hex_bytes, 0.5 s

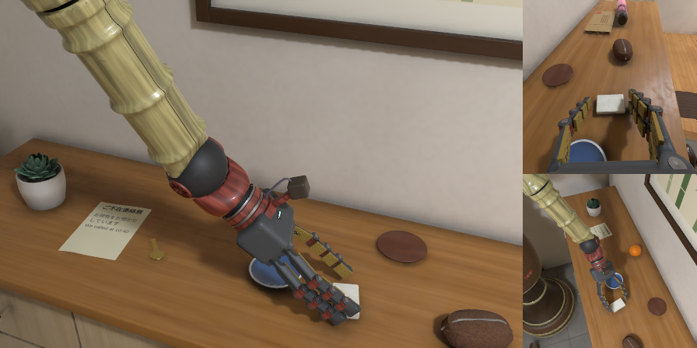R 118 553 582, 73 68 -10, -13 -1 -99, 77. Camera 583, 0 52 85, 100 0 0

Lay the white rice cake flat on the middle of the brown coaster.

7F980B8018038088146AB
